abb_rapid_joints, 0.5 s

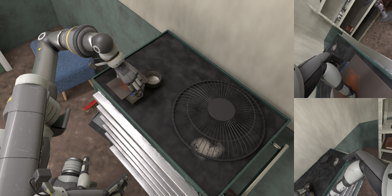R joints 138 47 -42 137 -89 90 -37, 480 -43 291, 18 86 -47, 92 -31 -23, 81, tips 13 -10 103, 18 89 104, 3 90 105, -11 90 102, -24 88 86. L joints 143 106 -85 134 105 -72 -21, 489 354 73, 19 14 -97, -68 73 -3, 81, tips 11 10 103, 18 -85 105, 3 -84 105, -11 -84 102, -23 -83 88. Torso joints 130. Camera 587 -227 875, -3 55 -83, 100 6 0
T_ROB_R: MoveAbsJ [138.0,47.3,-42.3,137.4,-88.7,90.3,-36.9], vmax, fine, tool0;
T_ROB_R: g_MoveTo 80.6;
T_ROB_R: Set_thumb [12.5,-10.3,103.3];
T_ROB_R: Set_index [17.8,89.0,104.3];
T_ROB_R: Set_middle [3.3,89.6,105.3];
T_ROB_R: Set_ring [-10.6,89.9,102.2];
T_ROB_R: Set_little [-23.7,87.8,85.8];
T_ROB_L: MoveAbsJ [143.3,106.5,-84.8,133.8,104.5,-72.5,-21.2], vmax, fine, tool0;
T_ROB_L: g_MoveTo 80.6;
T_ROB_L: Set_thumb [11.3,10.4,103.0];
T_ROB_L: Set_index [17.6,-85.0,105.4];
T_ROB_L: Set_middle [3.4,-84.5,104.9];
T_ROB_L: Set_ring [-10.8,-84.4,102.2];
T_ROB_L: Set_little [-23.0,-83.1,88.3];
Set_torso [130.4];

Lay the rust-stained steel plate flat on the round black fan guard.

T_ROB_R: MoveAbsJ [137.9,47.3,-42.3,137.4,-88.7,90.3,-36.9], vmax, fine, tool0;
T_ROB_L: MoveAbsJ [143.0,106.3,-85.1,133.9,104.3,-71.7,-20.9], vmax, fine, tool0;
T_ROB_L: g_MoveTo 65.7;
T_ROB_L: Set_thumb [16.0,1.9,105.6];
T_ROB_L: Set_index [17.3,-85.0,105.5];
T_ROB_L: Set_middle [3.5,-85.0,104.8];
T_ROB_L: Set_ring [-10.7,-84.8,102.2];
T_ROB_L: Set_little [-23.2,-84.9,87.8];
